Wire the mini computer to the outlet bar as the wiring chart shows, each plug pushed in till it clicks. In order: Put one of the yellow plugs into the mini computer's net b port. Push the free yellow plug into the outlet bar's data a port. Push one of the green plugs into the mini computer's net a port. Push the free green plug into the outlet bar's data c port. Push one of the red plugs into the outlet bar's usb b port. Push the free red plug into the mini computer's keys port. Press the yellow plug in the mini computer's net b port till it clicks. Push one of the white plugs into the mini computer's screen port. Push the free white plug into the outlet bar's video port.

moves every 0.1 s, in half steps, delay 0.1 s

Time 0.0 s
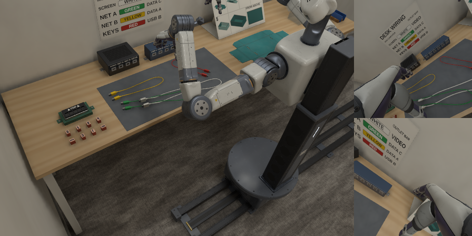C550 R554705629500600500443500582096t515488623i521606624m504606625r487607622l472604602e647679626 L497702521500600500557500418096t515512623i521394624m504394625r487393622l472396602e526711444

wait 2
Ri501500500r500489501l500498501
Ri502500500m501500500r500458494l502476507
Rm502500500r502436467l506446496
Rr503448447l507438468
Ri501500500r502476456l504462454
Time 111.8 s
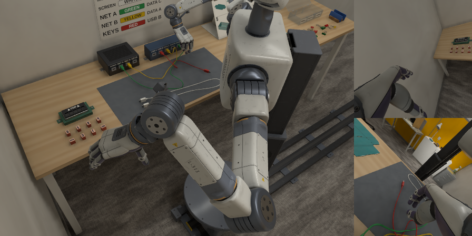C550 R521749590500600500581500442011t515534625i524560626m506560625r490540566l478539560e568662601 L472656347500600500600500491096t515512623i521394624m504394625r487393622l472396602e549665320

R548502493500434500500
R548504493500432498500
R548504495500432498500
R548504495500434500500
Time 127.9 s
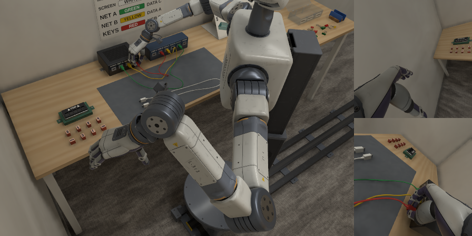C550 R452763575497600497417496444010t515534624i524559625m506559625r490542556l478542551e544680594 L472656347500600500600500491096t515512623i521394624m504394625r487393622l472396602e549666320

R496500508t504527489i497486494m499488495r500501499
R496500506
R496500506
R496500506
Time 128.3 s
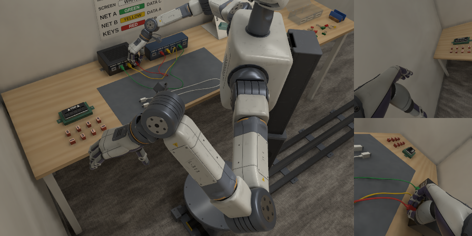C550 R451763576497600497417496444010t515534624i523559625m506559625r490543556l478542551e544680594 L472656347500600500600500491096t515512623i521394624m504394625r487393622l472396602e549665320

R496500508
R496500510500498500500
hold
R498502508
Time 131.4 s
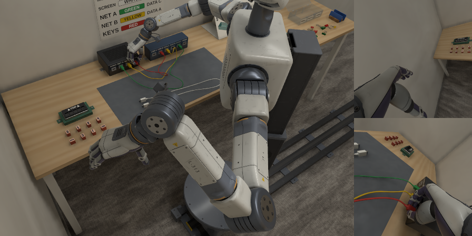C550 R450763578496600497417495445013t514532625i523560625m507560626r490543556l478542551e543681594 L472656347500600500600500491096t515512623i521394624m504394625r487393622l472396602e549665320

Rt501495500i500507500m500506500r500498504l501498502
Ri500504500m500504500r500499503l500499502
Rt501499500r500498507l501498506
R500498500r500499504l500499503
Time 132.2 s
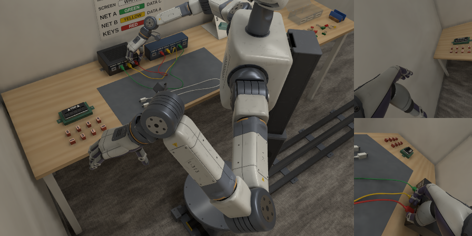C550 R450759577496600498417496445023t515528625i524567626m507566625r490540564l479538558e544678595 L472656347500600500600500491096t515512623i521394624m504394625r487393622l472396602e549665320

R461488465502496496500r500500502
R463496469502496496500
R478500480
R492500494
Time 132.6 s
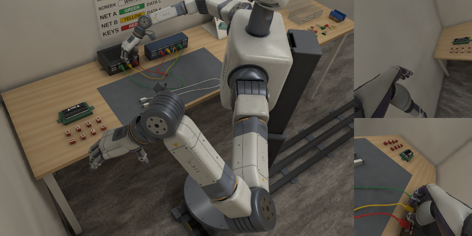C550 R442756570499600499418498443021t515529625i523565625m507565625r490540566l479539559e537679592 L472656347500600500600500491096t515512623i521394624m504394625r487393622l472396602e549665320

hold
hold
R498516502
R496530504
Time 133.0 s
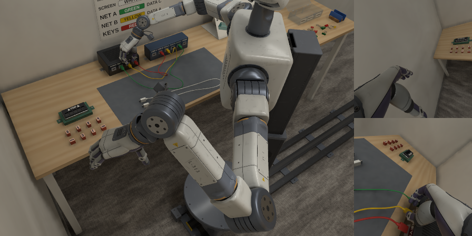C550 R442757570499600499418498443021t515529625i523565625m507565625r490540566l479539559e536680591 L472656347500600500600500491096t515512623i521394624m504394625r487393622l472396602e549665320

R496532504
R498524504
R500518502
R500512502
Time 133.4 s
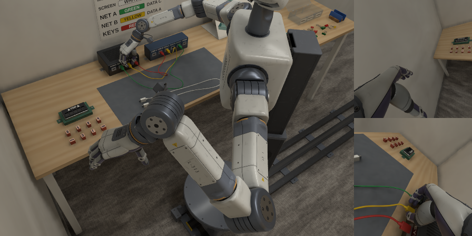C550 R441763571499600499418498443021t515529625i523565625m507565625r490540566l479539559e535683590 L472656347500600500600500491096t515512623i521394624m504394625r487393622l472396602e549665320

R500506500
hold
hold
Rt500506500i500496500m500495500
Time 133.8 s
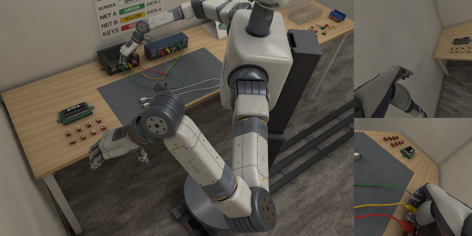C550 R441764571499600499418498443021t515529625i523565625m507565625r490540566l479539559e535683589 L472656347500600500600500491096t515512623i521394624m504394625r487393622l472396602e549665320

hold
Rt500506500i500495500m500495500
Rt500501499i500495500m500495500
Ri500495500m500499500
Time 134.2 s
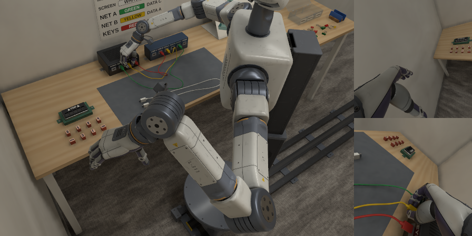C550 R441764571499600499418498443012t515534625i523560626m507560626r491540566l479539559e535683589 L472656347500600500600500491096t515512623i521394624m504394625r487393622l472396602e549666320

Rt500507498i500498499m500497498
Rt501519495i499496498m499494497r500500497l500501498
Rt503528490i498491496m499489495l501500497
Rt503528488i498488495m499487494l501501497
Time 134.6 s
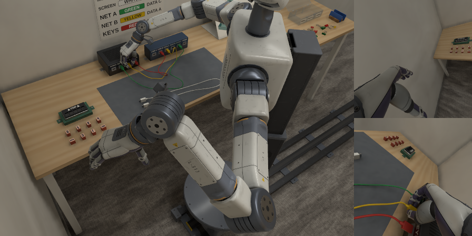C550 R441764571499600499418498443009t515536624i523560625m506560625r491540564l479539558e535683589 L472656347500600500600500491096t515512623i521394624m504394625r487393622l472396602e549666320

R498500502i498487495r500500497l501501497
R498500506498498498500
R496500512498494498500i498487495r499500497l500500498
R494500514500494500500t502526489r499500497l500500498
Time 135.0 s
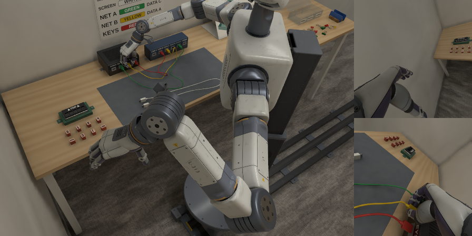C550 R441764571500600498419498441008t516537624i523560625m507560625r490540561l479540555e534684589 L472656347500600500600500491096t515512623i521394624m504394625r487393622l472396602e549665320

R494500516
R492502518i498486495r500501497l500501498
R492502518502500500500
R492500518
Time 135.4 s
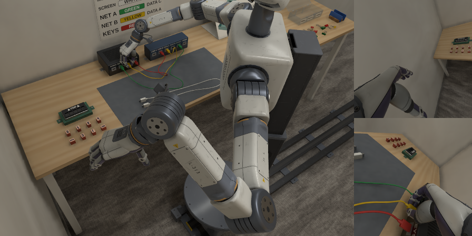C550 R441764572500600498421499439008t518537624i524560625m507559625r490541558l478541552e533684588 L472656347500600500600500491096t515512623i521394624m504394625r487393622l472396602e549665320

R492500518t499525489r500501498l500501498
hold
R494500518500502502500
hold
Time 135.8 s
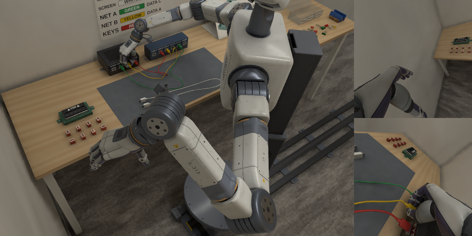C550 R441764573500600498421499439008t519537624i525560625m507560625r490542556l478542551e532685588 L472656347500600500600500491096t515512623i521394624m504394625r487393622l472396602e549665320

R494500516t497525489r500501499
hold
R496500508502506502500
R498500502502508502500
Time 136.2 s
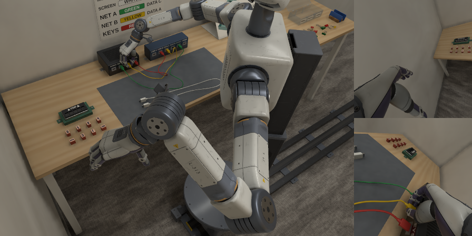C550 R441764572499600498420498440008t518537624i524560625m507560625r490543556l478542551e533684588 L472656347500600500600500491096t515512623i521394624m504394625r487393622l472396602e549665320

R500500498502508500500
R500500494500508500500
hold
hold
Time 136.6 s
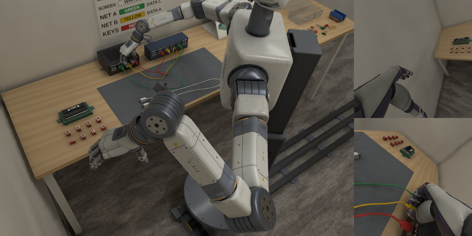C550 R441764572499600498417498444008t516536624i524559625m507559625r490543556l478542550e534683589 L472656348500600500600500491096t515512623i521394624m504394625r487393622l472396602e549666320

hold
Rt499513496i499493498m499493497
Rt501500500i500500501m500499500
Rt500498500i500502500m500502500
Rt500497500i500505500m500505500
Rt500495499i500506499m500506499r500499502l500499501
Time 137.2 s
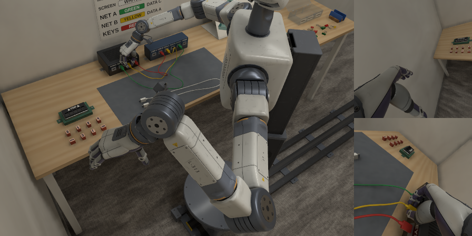C550 R441764572499600498417498444014t516533625i524561626m506561625r490543556l478542550e534683589 L472656347500600500600500491096t515512623i521394624m504394625r487393622l472396602e549665320

Rt499495499i500504500m500504500r500498506l501498505
Rr500499505l500499504
Rt499499500r500499503l501498504
R500490498r500500502l500499504
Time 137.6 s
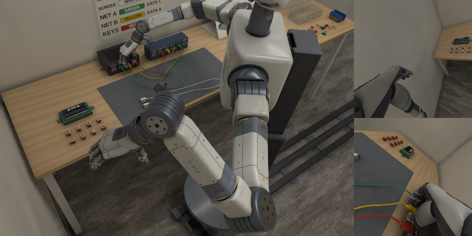C550 R441764571499600498417498444022t515528624i524565625m506564625r490541561l478540555e534683589 L472656347500600500600500491096t515512623i521394624m504394625r487393622l472396602e549665320

R502472496r500500503l501499504
R506466490502500500500r500500502l500501503
R516474478504498498500r500500502l500500502
R525484456502484498500t500504500i500494500m500495500r500499503l500500501
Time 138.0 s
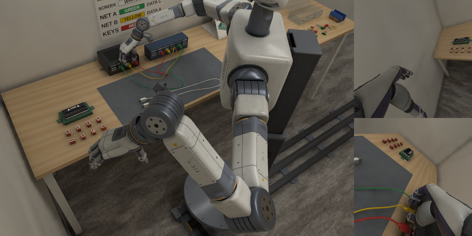C550 R443758569499600500418499443022t515529624i524565625m506565625r490541564l478539559e536680591 L472656347500600500600500491096t515512623i521394624m504394625r487393622l472396602e549666320

R535488437502464498500e506486506
R541492417500448500500t500504500
R546492407500438500500t500503499i499498499m500498499
R548496399500434500500t501508498i499496499m500496499r500501498l500500498
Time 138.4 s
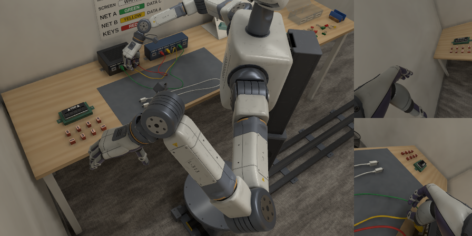C550 R451756553500600501441500419012t515533624i524559625m506560625r490540566l478539559e536679592 L472656347500600500600500491096t515512623i521394624m504394625r487393622l472396602e549666320

R548496395498432498500t500501500i500499500m500499500r500501500l501500500
R546500393498434498500t500503499i500498499m500498499r500500499l500500499
R544502393500434498500t499497502i500502501m500502501r500500501l500500501
R544504395500434500500t499498501l500500501
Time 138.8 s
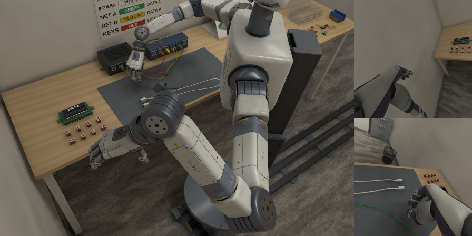C550 R461756530500600500487500401006t515536623i524557625m506558624r490540565l478539559e530682588 L472656347500600500600500491096t515512623i521394624m504394625r487393622l472396602e549665320

R544506397498434500500
R544514401500436498500t500499500i500501500
R538522413500442498500
R525528436500458500500
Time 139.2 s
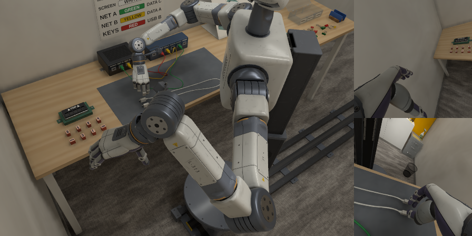C550 R470759510500600500533500405011t515534624i523560626m506560626r490541566l479539560e519687579 L472656347500600500600500491096t515512623i521394624m504394625r487393622l472396602e549665320

R513532466500478500500
R506528488500492500500
hold
hold
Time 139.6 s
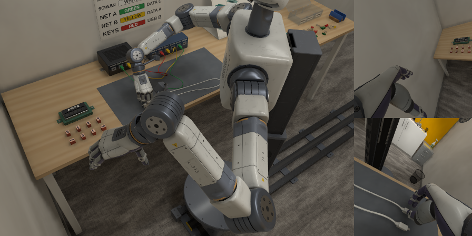C550 R471764505500600500542500409011t515534624i524560626m506560626r490541566l479539560e516690574 L472656347500600500600500491096t515512623i521394624m504394625r487393622l472396602e549665320

hold
hold
R484502522494496496500
R471506541490494494500
R475514536490496494500
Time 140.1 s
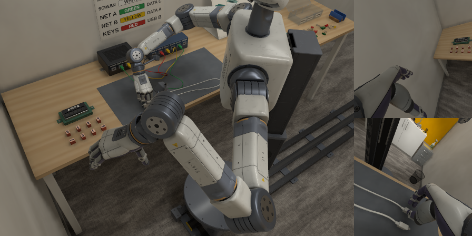C550 R469764508501600498544497410011t515534624i524560626m506560626r490541566l479539560e516690574 L472656347500600500600500491096t515512623i521394624m504394625r487393622l472396602e549666320

R488520518490500496500
R496518504
R500514502502500500500
R498514506516500506500
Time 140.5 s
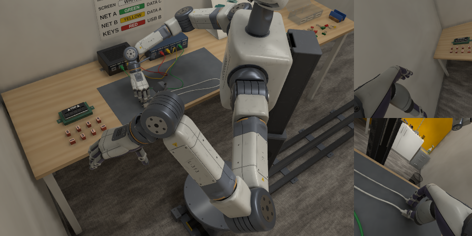C550 R467767511504600492544491411011t515534624i524560626m506560626r490541566l479539560e516692572 L472656347500600500600500491096t515512623i521394624m504394625r487393622l472396602e549665320

R496518514526500512500t500498500i500501500m500502500
R494520518524500512500t499495501
R494524518518500508500t499491502i500503500m500503500
R494522514504500502500t500494501
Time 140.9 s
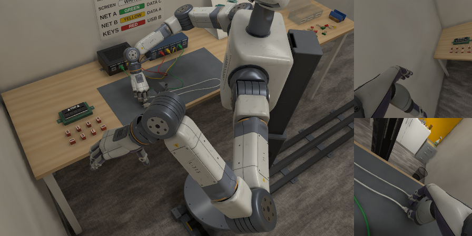C550 R465769515496600507544508411014t515532624i524561626m506562626r490541566l479539560e515690573 L472656347500600500600500491096t515512623i521394624m504394625r487393622l472396602e549666320

R496518510492500496500
R496510510486500494500
R496506508488500494500t500502500
R498504506492500496500
